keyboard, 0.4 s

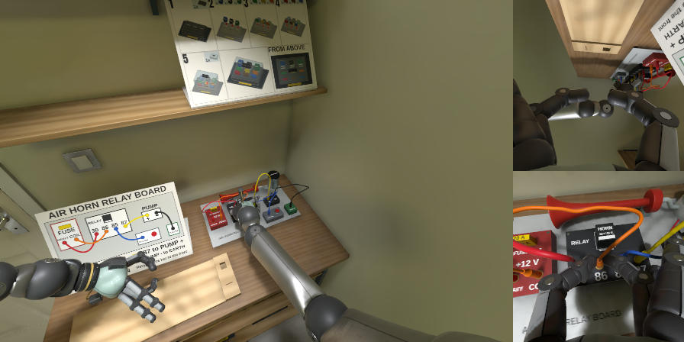R -68 724 607, -19 66 73, 95 -7 31, 3, tips 0 -10 143, 23 87 141, 0 10 146, -23 78 145. L -282 605 266, 67 67 33, -43 -1 90, 21, tips 0 20 129, 23 -103 129, 0 -19 130, -23 -103 129. Base. Camera 792, 0 64 77, 100 0 0

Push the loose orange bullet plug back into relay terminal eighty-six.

R> f4 s1 x3 L> x1
